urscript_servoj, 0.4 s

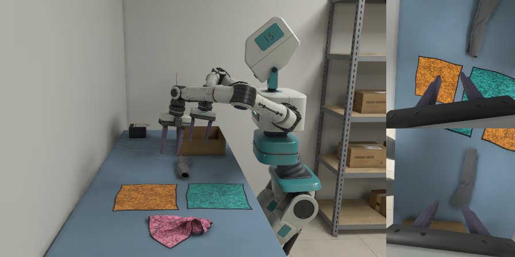R joints 117 22 -105 108 -77 76 -13, 427 -50 130, 17 1 -98, 98 9 17, 72. L joints 121 39 -117 87 -73 79 -25, 552 244 163, 17 1 -98, -91 -39 -16, 57. Torso joints 304. Base. Camera 442 1658 611, 1 -97 -24, -100 -1 0
servoj([2.0422, 0.3874, -1.8412, 1.8903, -1.3509, 1.3350, -0.2200]) # right
rq_move(112) # right
servoj([2.1186, 0.6876, -2.0438, 1.5172, -1.2744, 1.3727, -0.4404]) # left
rq_move(141) # left
set_torso([0.304])
set_base([0.000, 0.000, 0.0000])

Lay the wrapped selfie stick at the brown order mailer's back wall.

servoj([1.9652, 0.1451, -1.8737, 1.6597, -1.4342, 1.2597, -0.1945]) # right
servoj([2.1182, 0.6873, -2.0433, 1.5159, -1.2735, 1.3728, -0.4413]) # left
set_base([0.000, 0.000, -0.0001])
